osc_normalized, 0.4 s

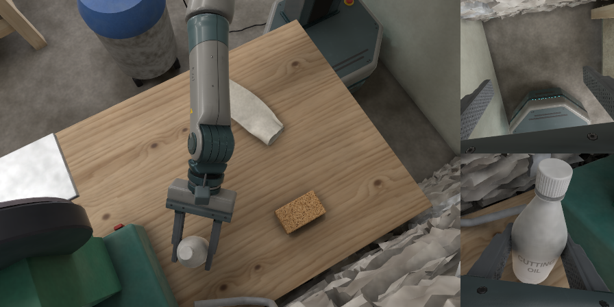R 633 -924 96, 61 -54 -57, -66 -75 0, 61. L 674 -5 161, 0 0 -100, 0 -100 0, 128. Camera 649 -828 765, -26 12 -96, 47 88 -2

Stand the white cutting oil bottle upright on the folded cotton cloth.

[-0.001, 0.001, 0.009, 0.000, 0.000, 0.000, 0.24, 0.000, 0.000, 0.000, 0.000, 0.000, 0.000, -1.00]
